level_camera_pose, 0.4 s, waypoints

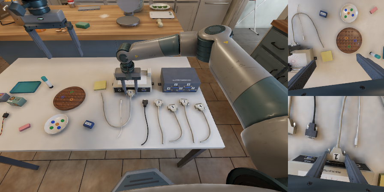R -80 548 483, 0 100 0, -100 0 -1, 54. L -362 302 494, 0 100 0, -99 0 -12, 128. Camera 582, 0 77 63, 100 0 0
R480637371500600500400500499054 L410575373500600500401500488128

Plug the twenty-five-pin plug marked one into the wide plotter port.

R480637370500600500400500499044 L409576374500600500401500488128
